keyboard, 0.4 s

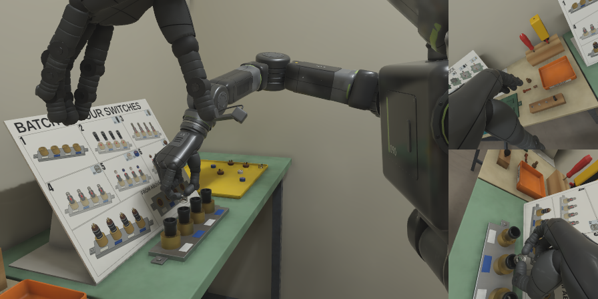R -91 260 698, 0 100 0, -64 0 -77, 5, tips 18 32 107, 18 59 108, 6 45 62, -10 42 56, -22 42 51. L -74 33 313, 0 100 0, 99 0 -13, 96, tips 15 12 123, 21 -106 124, 4 -106 125, -13 -107 122, -28 -104 102. Base. Camera 343, 0 22 98, 100 2 0

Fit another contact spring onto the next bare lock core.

R> f3 s1 x5
